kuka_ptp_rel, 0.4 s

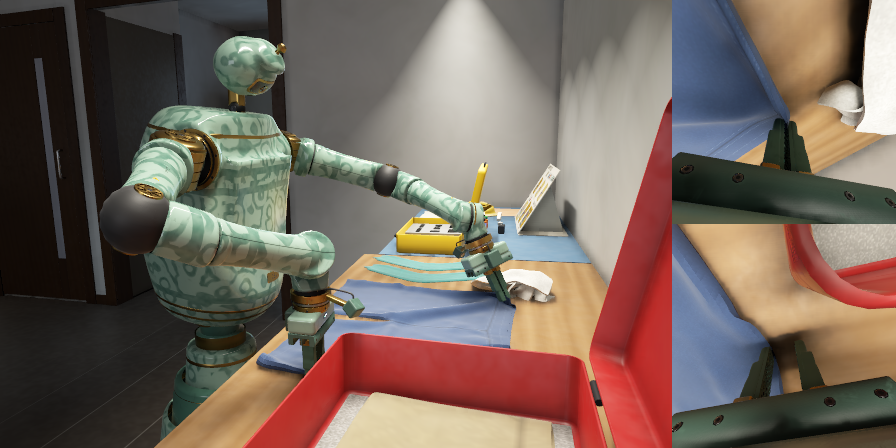R joints 76 67 -97 124 -137 84 36, 366 -284 21, 0 4 -100, 2 -100 -4, 28. L joints 80 29 -89 67 80 -63 8, 673 202 31, 43 -7 -90, 75 58 31, 3. Torso joints 290. Base. Camera 685 -1079 432, -32 93 -17, 95 32 -3

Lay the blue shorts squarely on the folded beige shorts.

R: PTP_REL {A1 3.58, A2 1.41, A3 1.03, A4 2.67, A5 0.58, A6 5.84, A7 -2.07}
L: GRIP(0.6)
